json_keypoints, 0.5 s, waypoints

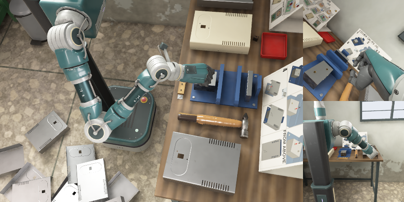R 534 -140 197, 30 10 -95, 91 27 32, 4, tips 18 33 106, 18 61 108, 6 44 75, -10 41 66, -22 39 60. Base. Camera 580 -734 1244, -19 41 -89, 97 20 -12
{"arm": {"points": [497.8, -152.1, 310.4, 523.3, -143.1, 192.8, 545.2, -136.6, 200.5], "thumb": [17.8, 33.3, 106.3], "index": [17.9, 61.1, 107.9], "middle": [6.3, 43.6, 74.8], "ring": [-9.9, 40.6, 66.3], "little": [-21.6, 38.9, 60.0]}, "base": [0.0, 0.0, 0.000]}

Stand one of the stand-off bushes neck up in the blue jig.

{"arm": {"points": [424.0, -94.8, 234.5, 426.7, -124.9, 117.7, 450.9, -124.5, 120.7], "thumb": [17.8, 33.2, 106.3], "index": [18.4, 61.6, 107.7], "middle": [6.2, 44.3, 74.3], "little": [-21.3, 38.9, 60.1]}, "base": [0.2, 0.2, 0.000]}
